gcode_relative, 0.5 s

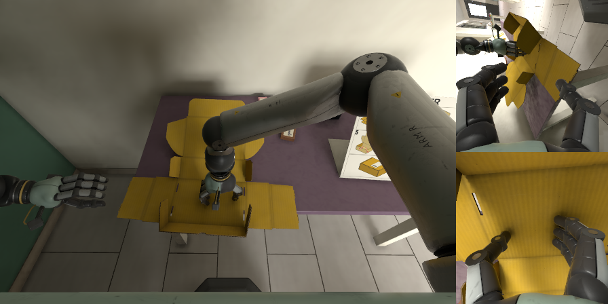R 434 25 20, 0 1 -100, 5 100 1, 73, tips 0 -46 145, 23 44 146, 0 45 147, -23 44 147. L 388 369 119, 14 -89 -43, -4 43 -90, 83, tips 0 51 145, 23 -50 146, 0 -50 146, -23 -50 146. Base. Head 0 52. Camera 126 3 661, 61 0 -79, 0 -100 0

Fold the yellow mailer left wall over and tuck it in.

T1 G91 G1 X0.0 Y0.0 Z0.0 A0.0 B0.0 C0.0 S69.6
T1 M100 (index) 0.0 -0.2 1.1
T2 G91 G1 X-10.4 Y7.6 Z-77.5 A-0.1 B0.6 C0.1 S83.5
